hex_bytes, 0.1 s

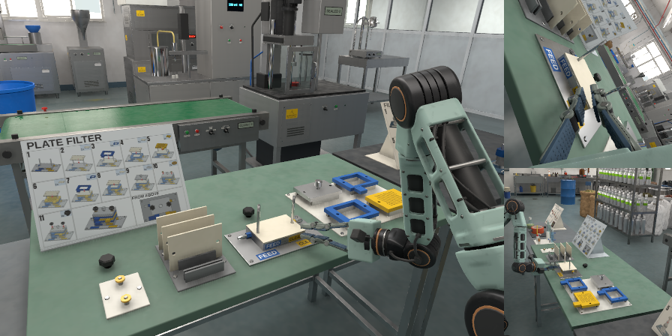R 166 519 809, -78 24 58, 1 -92 39, 13. Base. Camera 577, 1 39 92, 100 -2 0

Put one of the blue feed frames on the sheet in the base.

78582E7AB81674C926A34800800800
